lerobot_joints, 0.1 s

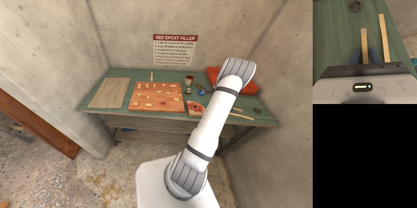R joints 45 44 92 -60 48 -64, 410 -547 17, -31 -59 -74, -88 47 0, 32. Torso joints 415. Base. Camera 2 134 627, 67 -14 -73, -21 -98 0
{"j1.pos": 44.7, "j2.pos": 44.4, "j3.pos": 91.8, "j4.pos": -59.5, "j5.pos": 47.9, "j6.pos": -63.5, "grip.pos": 29, "t1.pos": 415.2, "forward.pos": 0.0, "left.pos": 0.0, "turn_left.pos": 0.0}

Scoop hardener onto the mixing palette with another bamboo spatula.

{"j1.pos": 44.6, "j2.pos": 43.9, "j3.pos": 91.9, "j4.pos": -59.2, "j5.pos": 48.1, "j6.pos": -64.0, "grip.pos": 29, "t1.pos": 415.3, "forward.pos": -0.1, "left.pos": 0.0, "turn_left.pos": 0.0}
